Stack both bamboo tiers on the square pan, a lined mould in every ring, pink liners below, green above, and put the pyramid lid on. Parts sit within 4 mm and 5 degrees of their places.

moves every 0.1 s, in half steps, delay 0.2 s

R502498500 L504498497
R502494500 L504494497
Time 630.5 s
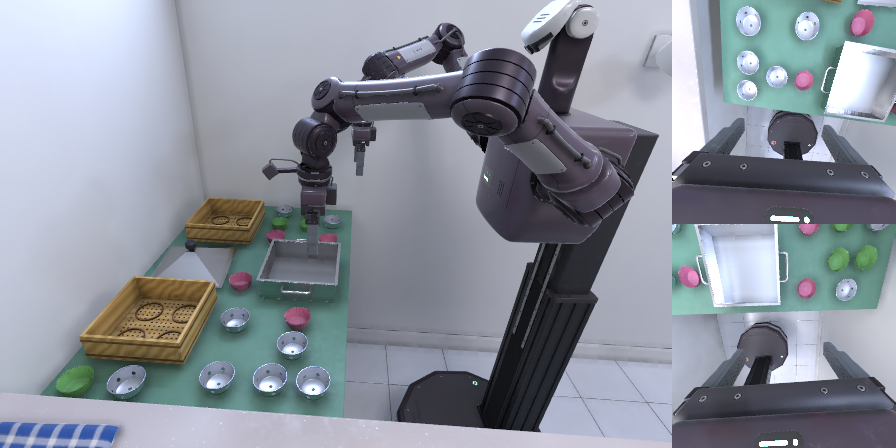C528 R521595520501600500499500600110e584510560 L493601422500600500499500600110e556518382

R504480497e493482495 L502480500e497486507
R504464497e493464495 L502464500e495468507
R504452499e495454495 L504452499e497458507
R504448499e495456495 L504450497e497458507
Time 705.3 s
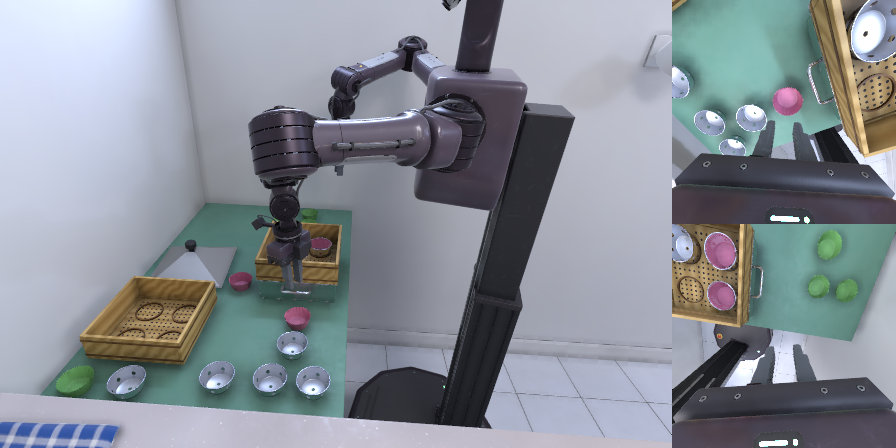C528 R507610545500600500479500598025e564519586 L481646433510599494555500584025e488539374

L531534403497500494500e549526438
L531534403495500493500e551528444
L531534405495500493500
L531534405495500495500
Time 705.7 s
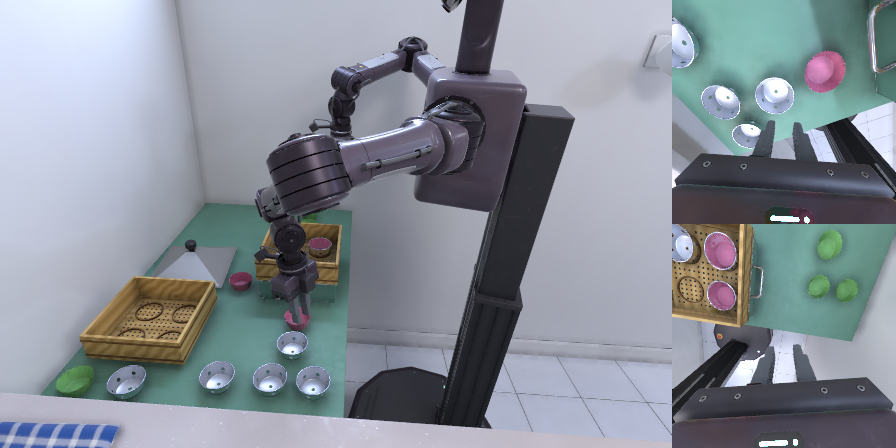C528 R506609545500600500479500598025e564519586 L488654411515598491555499584025e500545359

L529530413495500495500e548512461
L522524433
L514514457497500496500
L507506480
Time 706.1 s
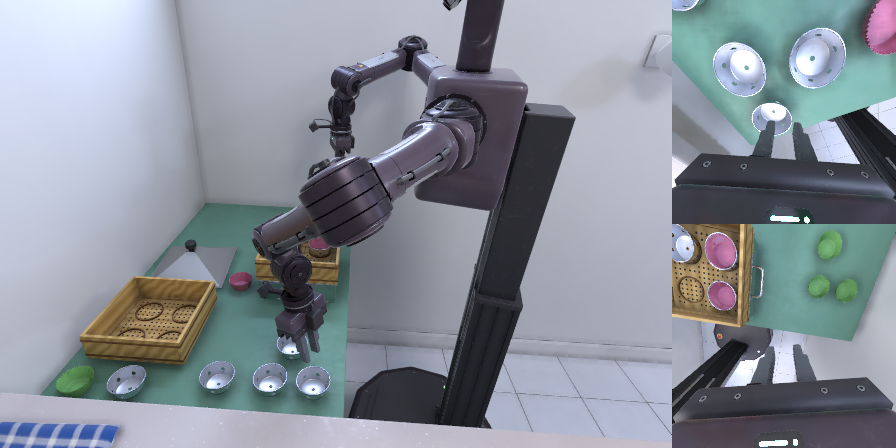C528 R506609545500600500479500598025e564519586 L493661393519597488555500584025e508547352

hold
hold
hold
hold
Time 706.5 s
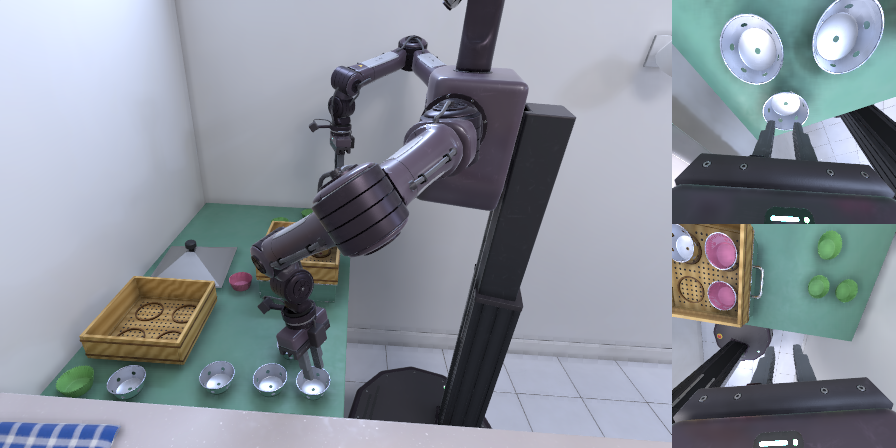C528 R506610545500600500479500598025e564519586 L495663387521597487555500584025e511547350

hold
L505498503
hold
hold
L502498502
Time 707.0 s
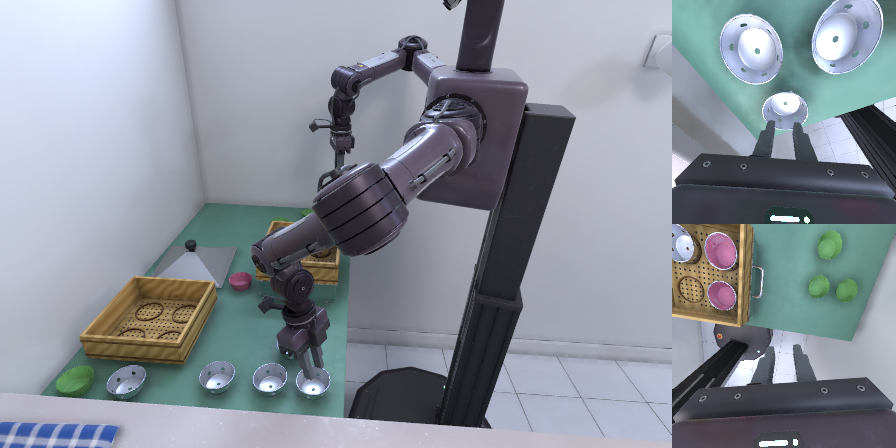C528 R506609545500600500479500598025e564519586 L495663388521597487555500584025e511547350

hold
hold
L500518500
L500536500
L500542502
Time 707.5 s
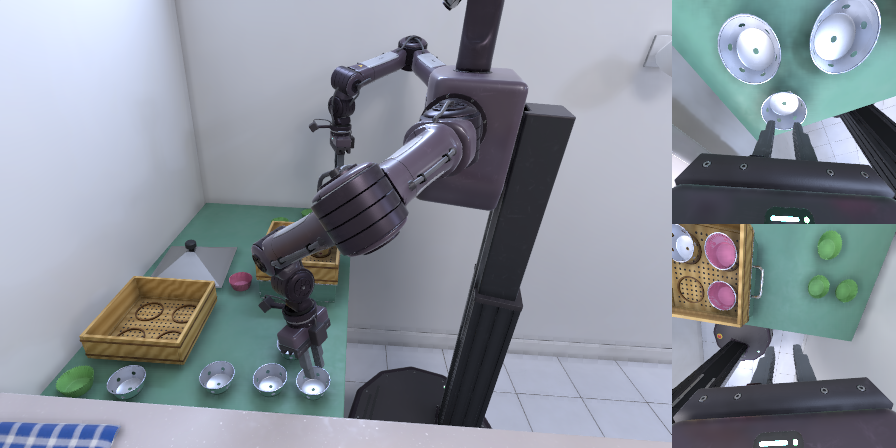C528 R507609545500600500479500598025e564519586 L495665388521597487555500584025e510548351

L500538502
L502528502
L502518500500500502517
L502508500
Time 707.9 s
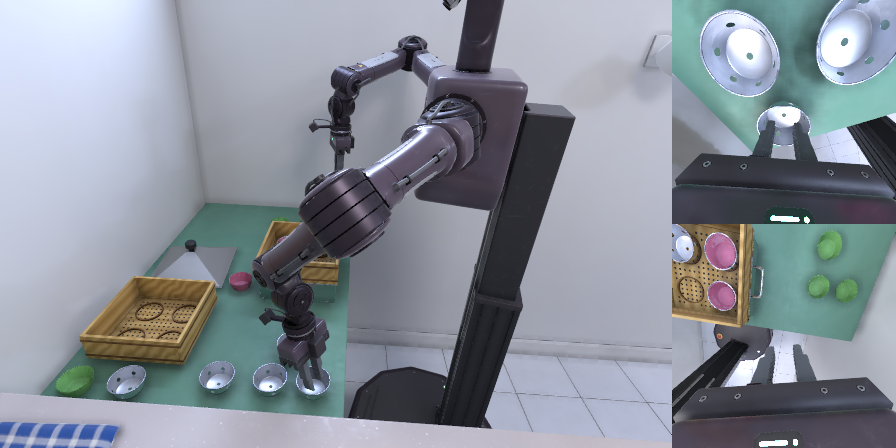C528 R506610545500600500479500598025e564519586 L495673388521597487555500584025e506551354

hold
hold
hold
hold
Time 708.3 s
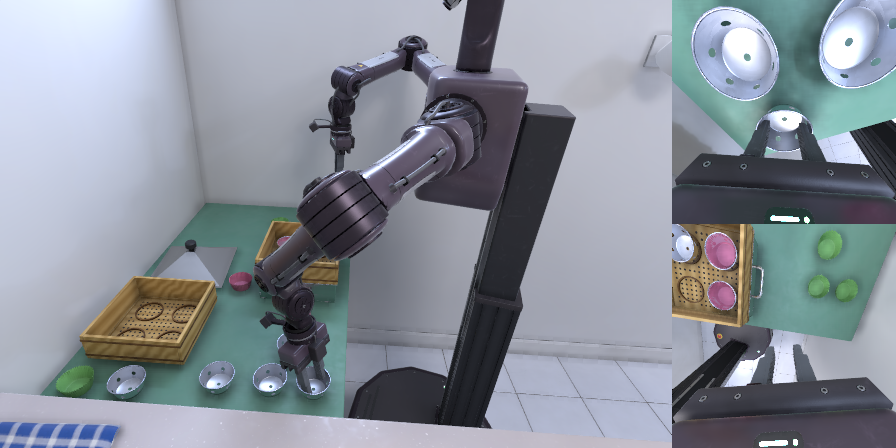C528 R507609545500600500479500598025e564519586 L495674388521597487555500584039e506552354

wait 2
L502488512
L501472528
L501452549
L501438569
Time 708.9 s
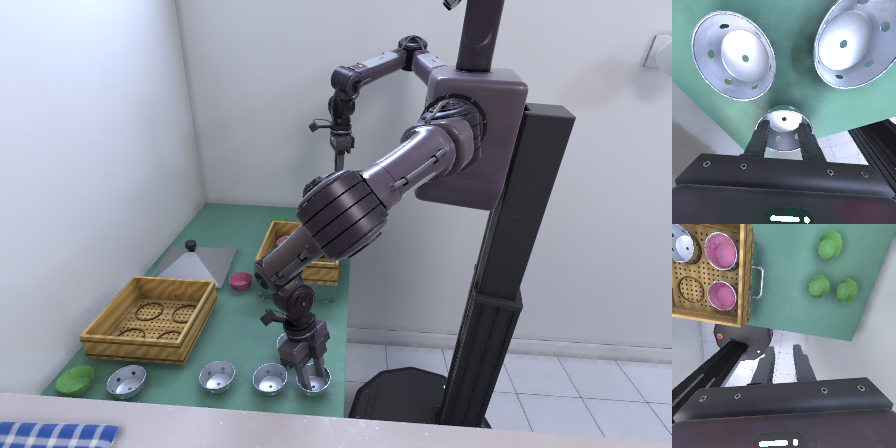C528 R506609545500600500479500598025e564519586 L495672391520597487555500584040e506551354

L501436583
L500438589
L499442592
L501446593
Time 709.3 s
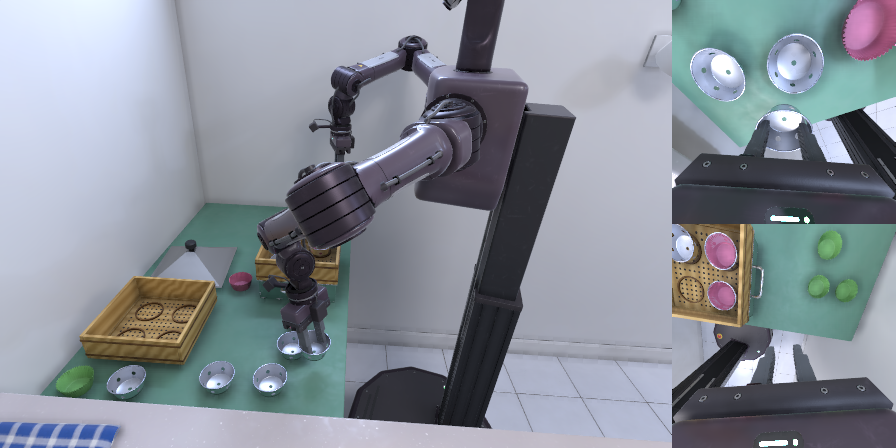C528 R506609545500600500479500598025e564519586 L495660405520597487555500584040e502550357

L502448595e443480574
L502448595e441456584
L499446594e448444589
L501446593e458448591
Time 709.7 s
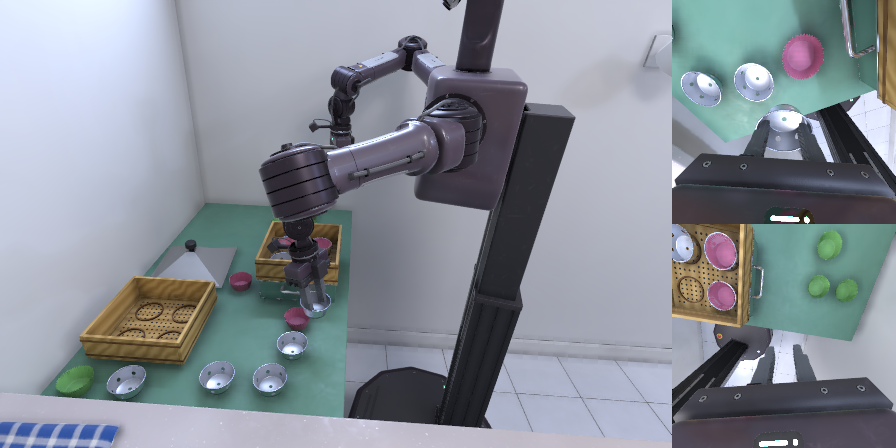C528 R506610545500600500479500598025e564519586 L494648426520597487555500584040e491548369

L501450593e467450596
L500456596e475464594
L500464600e482468599
L501476602e489478602
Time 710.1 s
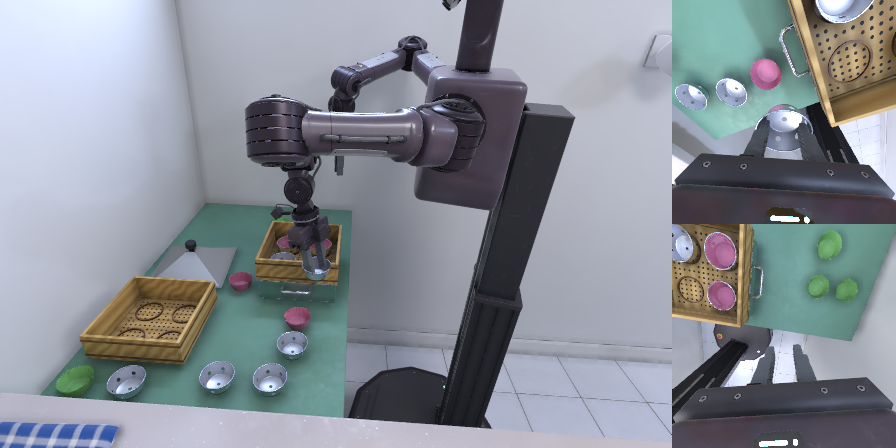C528 R506610545500600500479500598025e564519586 L493637448520597486555500584040e482536389

L500500596e494500599
L500528586
L499560561
L500582533
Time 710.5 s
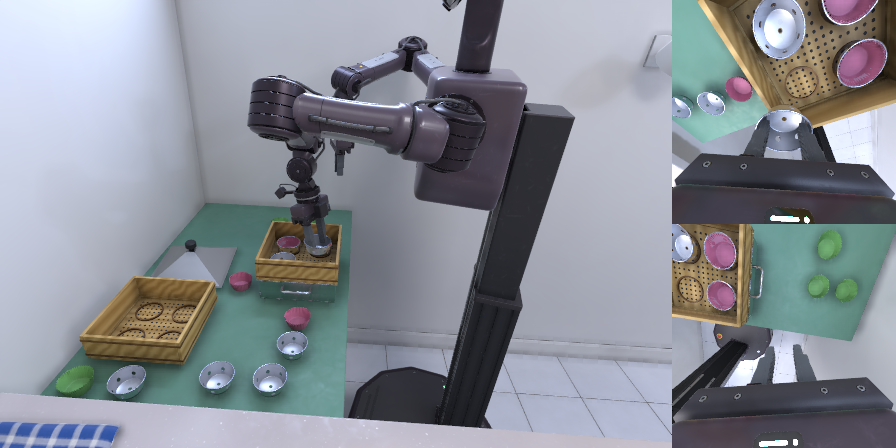C528 R507610546500600500479500598025e564519586 L493636472521597486555500584040e479534416

L500572512
L501548504
L502522500
L502506498500500502500
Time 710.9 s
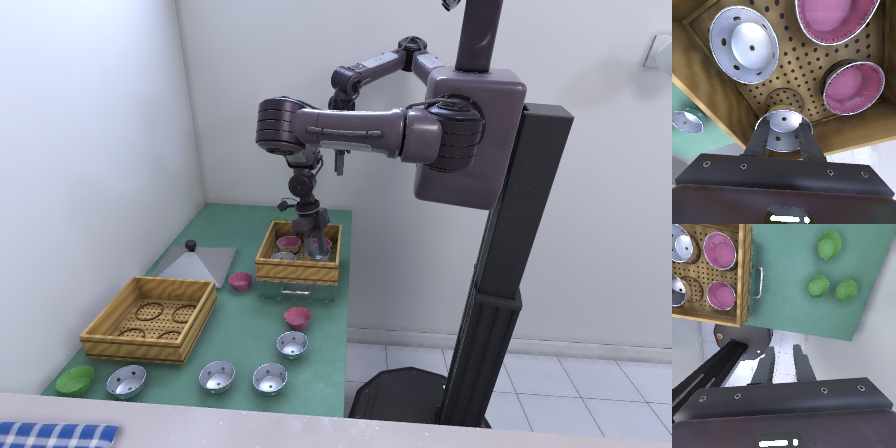C528 R506610546500600500479500598025e564519586 L493649477521597486555500584040e479542423

hold
hold
hold
hold
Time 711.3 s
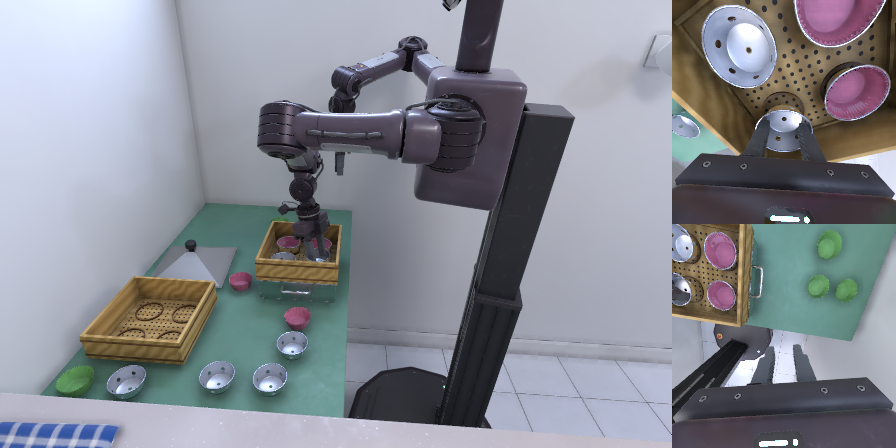C528 R507610546500600500479500598025e565519586 L493651477520597486555500584040e479544424

L501498494
L501498494
hold
hold
L502510498
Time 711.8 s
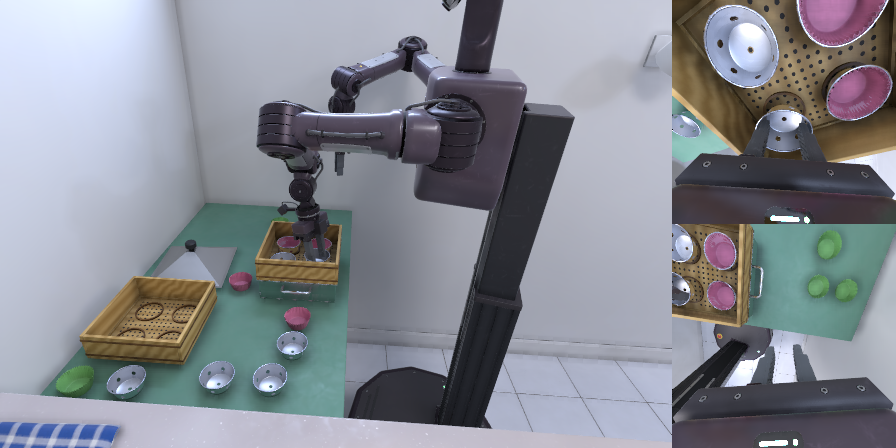C528 R507610546500600500479500598025e564519586 L492651477520597487554500584040e479544423

L499520496
L499522496
L500518498
L504514497
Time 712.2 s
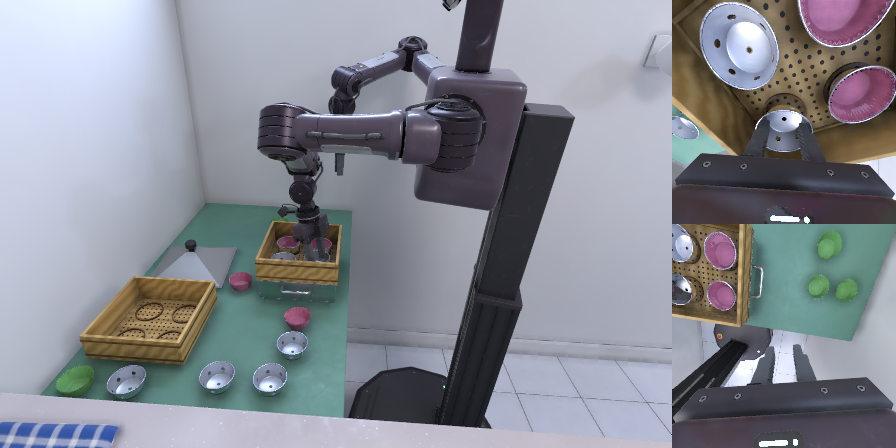C528 R507610546500600500479500598025e564519586 L492654477520597486555501584040e479545424

L502508498500500500490
L502502498500500500490
L502502498500500500490
hold
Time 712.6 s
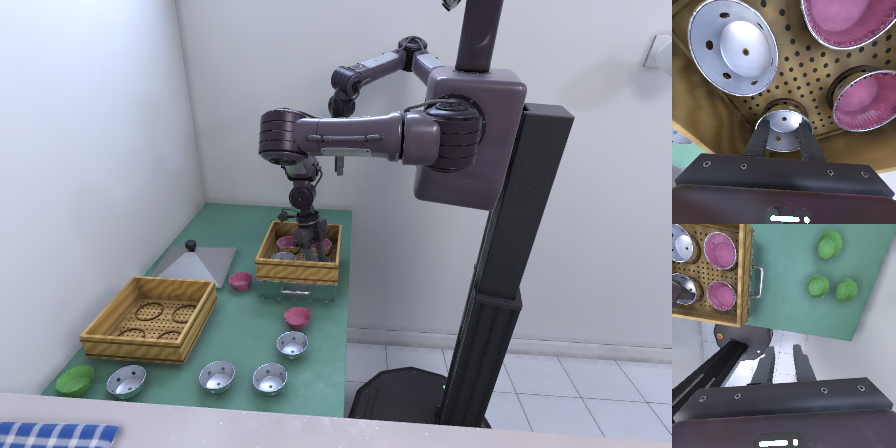C528 R507610546500600500479500598025e564519586 L492657477520597486555500584040e479547425

hold
L502500498500500502496
hold
hold
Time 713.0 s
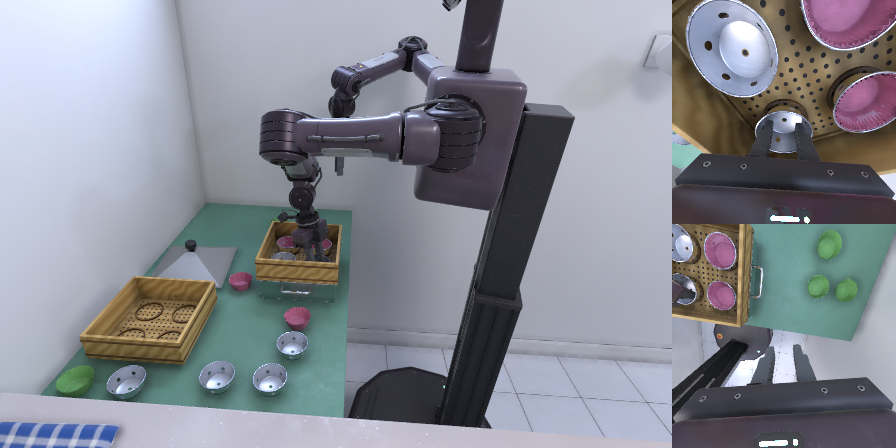C528 R507610546500600500479500598025e564519586 L492657477520597486555500584025e479548425

hold
L500482498
L498462498
L486440499503496504500
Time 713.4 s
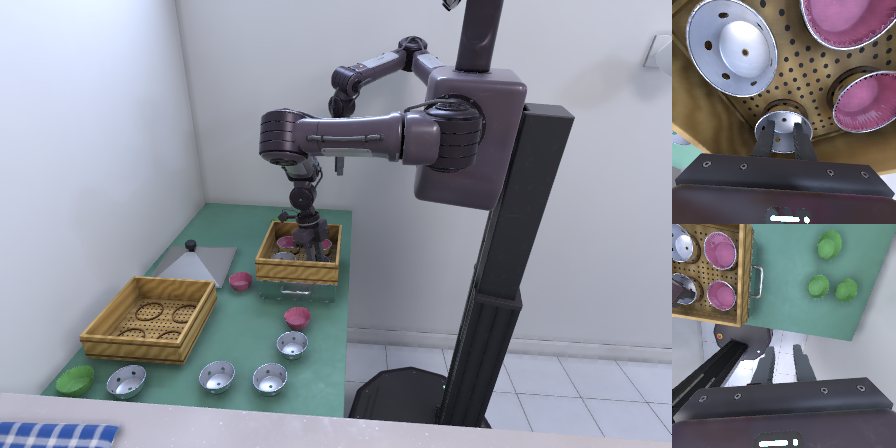C528 R507610546500600500479500598025e564519586 L492657477520597486555501584025e479547425

L469426498505490507500
L441438499507484513500
L416462499509478517500
L405476502512476520500e499480474
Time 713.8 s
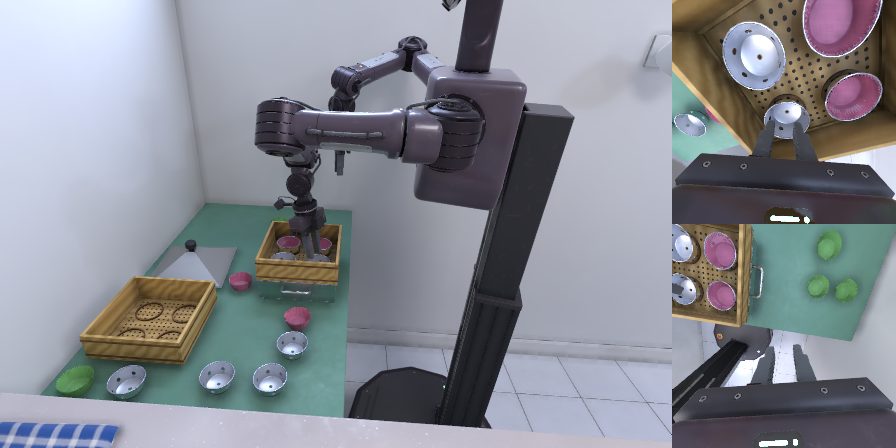C528 R507610546500600500479500598025e564519586 L487643477516598490550501587025e478539418

L400482500510476522500e501484482
L400482500508474523500e500492490
L404484500508474523500e500494492
L405496502507476525500
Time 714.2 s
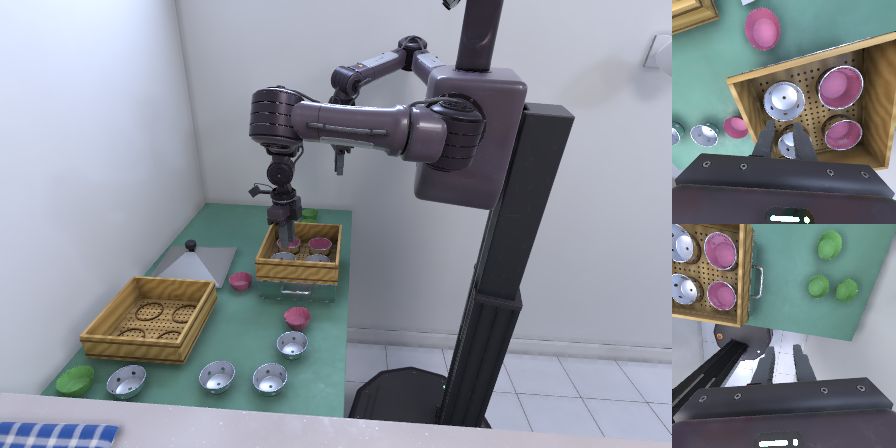C528 R506610545500600500479500598025e564519586 L468639477504600498536500593025e478536413

L408516499504476524500e498530511
L425548500506480519500e498562511
L444580496503486514500e503580514
L458592496502490512500e506584521
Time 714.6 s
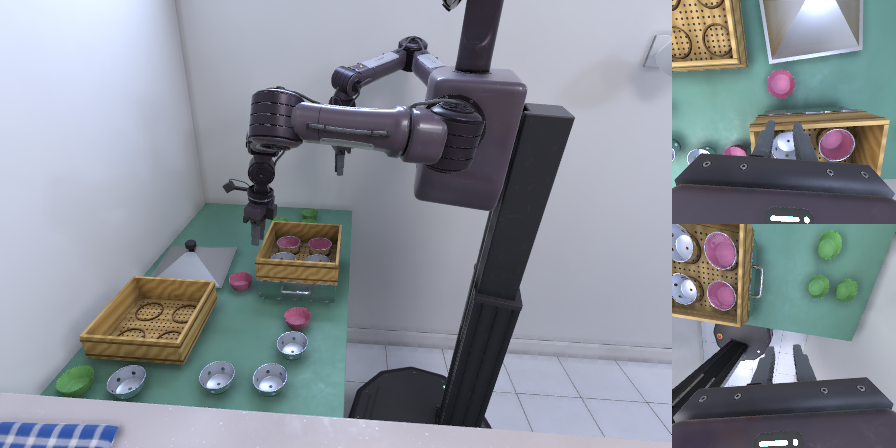C528 R507609545500600500479500598025e564518586 L447638478486599502517501599025e478538413

L465586500502490510500e511574528
L479568498501494508500
L489544498501496506500
L496520499
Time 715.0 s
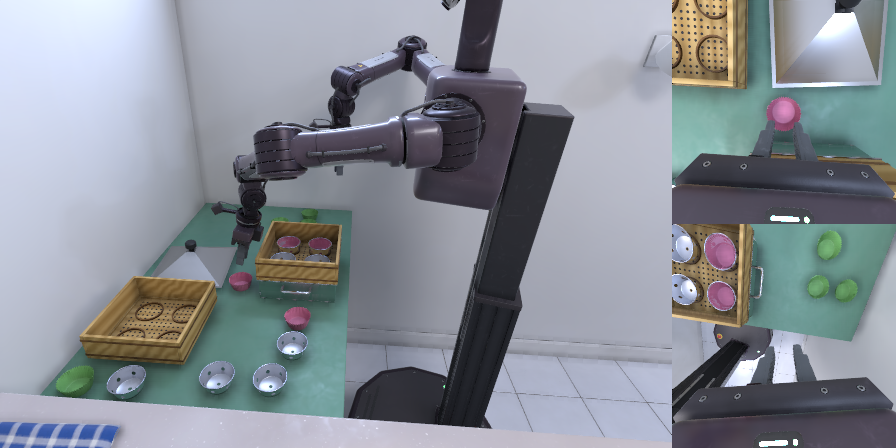C528 R506610545500600500479500598025e565519586 L435659477477597501506500600025e480556418

L502506500
hold
hold
hold
hold
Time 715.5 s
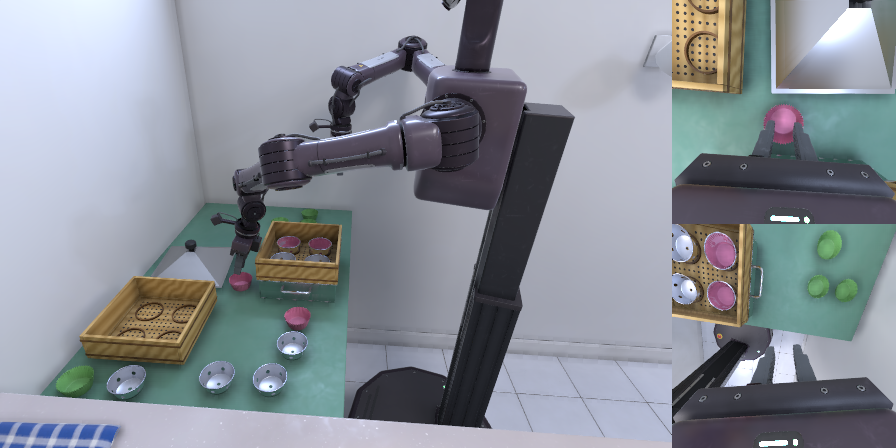C528 R507610546500600500479500598025e565519586 L434663478475597501505500600025e480558419

hold
L504498497
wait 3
L502496500500506500500
L502492500500512500500
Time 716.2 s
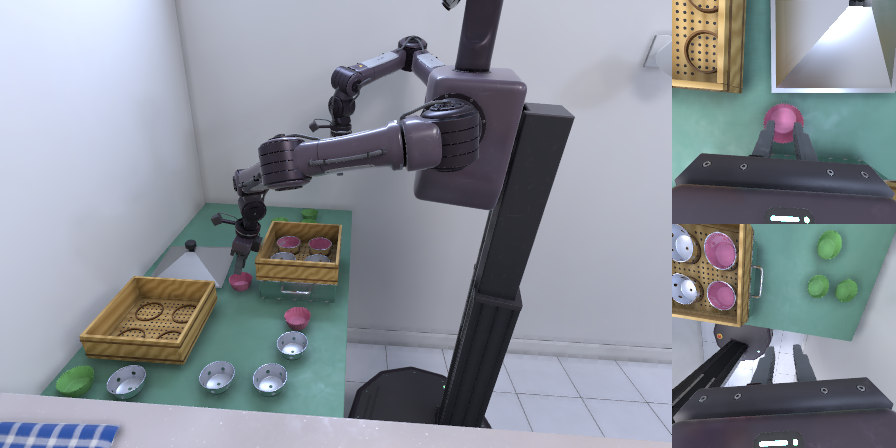C528 R507610546500600500479500598025e564519586 L434663477475597501505500600025e480558418

L502486498500522500500
L502484498500530500500
L502484498500534500500
L502488500500536500500
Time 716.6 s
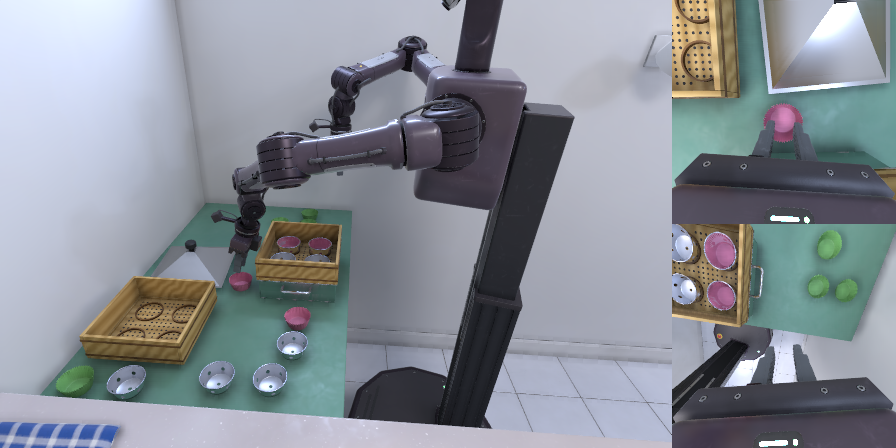C528 R507610546500600500479500598025e565519586 L434661478476597505521500598025e480556416

L500490500500536500500
L502494498500536500500e497484496
L502494500502536500500
L502492500502536500500
